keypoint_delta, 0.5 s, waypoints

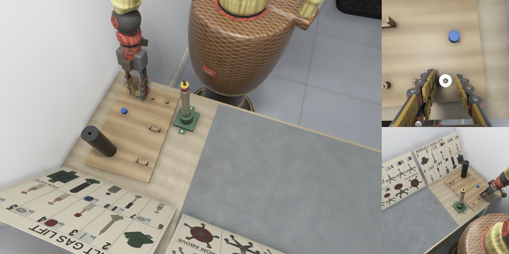R -216 716 471, -9 96 -26, -95 0 33, 38. Camera 752, -1 92 40, 100 1 0

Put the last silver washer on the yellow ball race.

R500500500464500513536499488
